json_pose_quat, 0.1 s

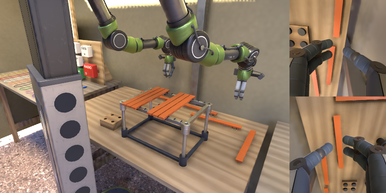R 680 -242 190, 0 1 -100, -95 -33 0, 17, tips 0 -18 145, 12 17 147, -12 17 147. L 649 245 193, 0 1 -100, 96 27 0, 18, tips 0 18 145, 12 -17 146, -12 -17 146. Base. Camera -226 -687 557, 54 75 -38, 81 -59 -1
{"right": {"position": [0.680, -0.242, 0.190], "rotation": [0.002, -0.814, 0.580, 0.004], "gripper": 0.017, "thumb": [0.000, -0.018, 0.145], "index": [0.012, 0.017, 0.147], "middle": [-0.012, 0.017, 0.147]}, "left": {"position": [0.649, 0.245, 0.193], "rotation": [0.002, -0.603, -0.798, -0.004], "gripper": 0.018, "thumb": [0.000, 0.018, 0.145], "index": [0.012, -0.017, 0.146], "middle": [-0.012, -0.017, 0.146]}, "base": [0.000, 0.000, 0.000]}

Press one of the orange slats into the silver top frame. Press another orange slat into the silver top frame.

{"right": {"position": [0.678, -0.237, 0.192], "rotation": [0.001, -0.814, 0.580, 0.002], "gripper": 0.018}, "left": {"position": [0.647, 0.250, 0.192], "rotation": [0.000, -0.603, -0.798, -0.003], "thumb": [0.000, 0.018, 0.146]}, "base": [-0.011, 0.038, -0.004]}
